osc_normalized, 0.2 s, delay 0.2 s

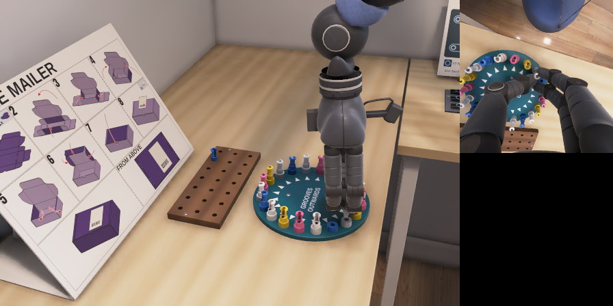R 553 -92 56, -11 10 -99, -22 97 13, 0, tips 0 -10 176, 15 10 178, -15 4 176. Base. Camera 477 541 538, 33 -78 -53, -93 -36 -5

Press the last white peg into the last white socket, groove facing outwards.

[-0.001, 0.008, -0.012, -0.071, 0.053, 0.046, 1.00, 0.000, 0.000, 0.000, 0.000, -0.007, 0.000, 0.000, 0.000, 0.000, 0.000, 0.000, 0.000]
